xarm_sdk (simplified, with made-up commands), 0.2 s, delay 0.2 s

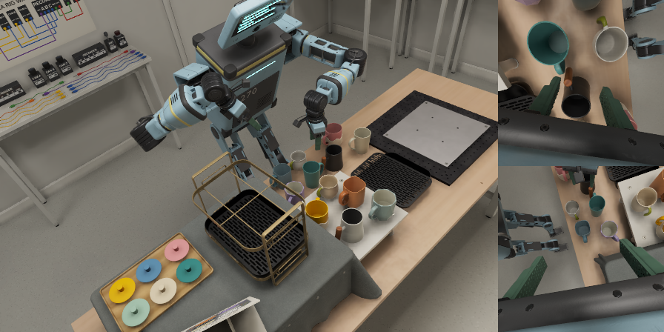R 373 -252 439, 3 46 -89, 100 -8 0, 110. L 431 18 178, -2 -5 -100, -87 49 0, 60. Base. Camera 1270 -823 1237, -62 37 -69, 63 76 -16
right.set_servo_cartesian([373.2, -251.7, 438.9, -179.7, -27.6, 85.1])
right.set_gripper_position(850)
left.set_servo_cartesian([431.0, 17.7, 177.6, -179.9, -2.9, -119.1])
left.set_gripper_position(462)
base.move(0.0, 0.0, 0.0)

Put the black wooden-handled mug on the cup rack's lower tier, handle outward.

right.set_servo_cartesian([373.1, -251.8, 438.9, -179.7, -27.6, 85.1])
left.set_servo_cartesian([431.9, 52.0, 169.5, -180.0, -4.4, -86.8])
left.set_gripper_position(306)
